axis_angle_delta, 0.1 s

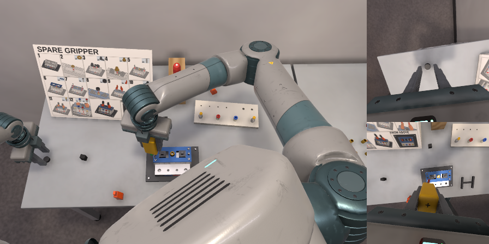R 422 18 212, 0 -1 -100, -52 -85 0, 42. L 571 408 35, 0 0 -100, 96 -29 0, 39. Base. Camera 72 36 1053, 42 -15 -90, -31 -95 1

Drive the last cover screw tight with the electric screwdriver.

right position: 0.0 0.0 1.8; rotation: 0.55 -0.38 -0.74 0.3; gripper: 3.2
left position: -0.1 0.0 0.0; rotation: 0.12 -0.98 0.15 0.1
base: 0.0 0.0 0.0
